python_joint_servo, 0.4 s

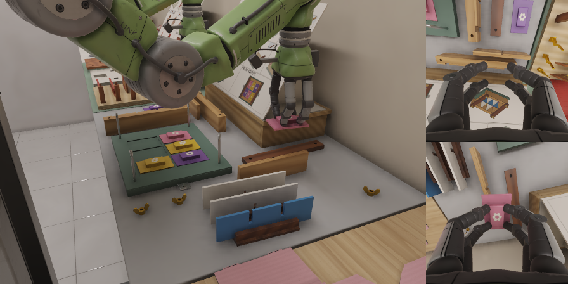R joints -15 4 31 81 113 156 49, 501 -85 135, 2 -1 -100, 18 98 0, 21, tips 18 -18 146, 18 18 146, -18 19 146, -18 -18 146. L joints 22 -28 78 58 126 140 18, 429 339 149, 0 0 -100, -7 100 0, 32, tips 18 24 146, 18 -24 147, -18 -24 146, -18 24 146. Torso joints 778. Base. Camera 110 -640 407, 32 83 -45, 93 -37 -1
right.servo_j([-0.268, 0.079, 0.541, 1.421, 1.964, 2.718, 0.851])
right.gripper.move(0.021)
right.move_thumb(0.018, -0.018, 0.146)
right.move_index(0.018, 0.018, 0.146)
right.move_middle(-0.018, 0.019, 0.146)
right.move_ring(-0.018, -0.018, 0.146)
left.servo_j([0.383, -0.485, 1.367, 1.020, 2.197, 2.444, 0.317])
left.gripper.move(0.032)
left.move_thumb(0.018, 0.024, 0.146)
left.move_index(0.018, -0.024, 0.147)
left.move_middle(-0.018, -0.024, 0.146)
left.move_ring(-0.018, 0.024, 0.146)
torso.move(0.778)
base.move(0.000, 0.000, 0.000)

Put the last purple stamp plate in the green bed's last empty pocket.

right.servo_j([-0.445, -0.241, 0.736, 1.577, 1.834, 2.866, 0.755])
right.gripper.move(0.006)
right.move_thumb(0.018, -0.005, 0.141)
right.move_index(0.018, 0.000, 0.139)
right.move_middle(-0.018, 0.000, 0.140)
right.move_ring(-0.018, 0.000, 0.139)
left.servo_j([0.382, -0.483, 1.365, 1.019, 2.199, 2.442, 0.319])
left.gripper.move(0.033)
left.move_index(0.018, -0.024, 0.146)
left.move_middle(-0.018, -0.024, 0.147)
